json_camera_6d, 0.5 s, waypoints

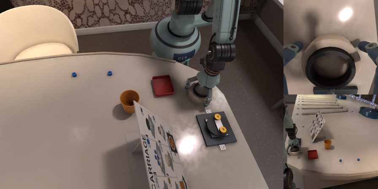R 278 -12 836, 0 54 84, 92 33 -21, 118, tips 0 -67 147, 58 34 147, -58 34 147. Base. Camera 723, 1 -54 -84
{"arm": {"position": [0.278, -0.012, 0.836], "rotation": [0.390, -0.773, 0.501, 0.921, 0.329, -0.209], "gripper": 0.118, "thumb": [0.000, -0.067, 0.147], "index": [0.058, 0.034, 0.147], "middle": [-0.058, 0.034, 0.147]}, "base": [0.000, 0.000, 0.000]}

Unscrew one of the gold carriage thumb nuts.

{"arm": {"position": [0.279, -0.029, 0.811], "rotation": [0.390, -0.772, 0.501, 0.921, 0.329, -0.209], "gripper": 0.119, "thumb": [0.000, -0.066, 0.147], "index": [0.059, 0.034, 0.146], "middle": [-0.058, 0.034, 0.147]}, "base": [0.000, 0.000, 0.000]}
